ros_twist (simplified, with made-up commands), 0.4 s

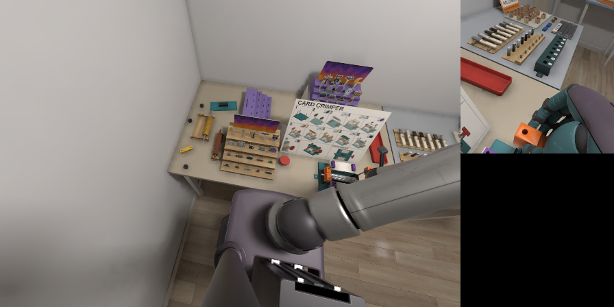R 376 -410 139, 41 1 -91, 8 -100 3, 15, tips 15 30 124, 21 61 126, 4 60 125, -13 59 122, -28 57 109. Base. Camera 1 163 880, 42 8 -90, 19 -98 0

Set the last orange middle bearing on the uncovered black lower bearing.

twist: {linear: {x: -0.001, y: 0.000, z: -0.022}, angular: {x: 0.00, y: 0.00, z: -0.01}}
gripper: {position: 0.001}
thumb: {thumb_x: 0.000, thumb_y: 0.000, thumb_z: 0.000}
index: {index_x: 0.000, index_y: 0.000, index_z: 0.000}
middle: {middle_x: 0.000, middle_y: 0.000, middle_z: 0.000}
ring: {ring_x: 0.000, ring_y: 0.000, ring_z: 0.000}
little: {little_x: 0.000, little_y: 0.000, little_z: 0.000}
cmd_vel: {linear: {x: 0.000, y: 0.000}, angular: {z: 0.000}}
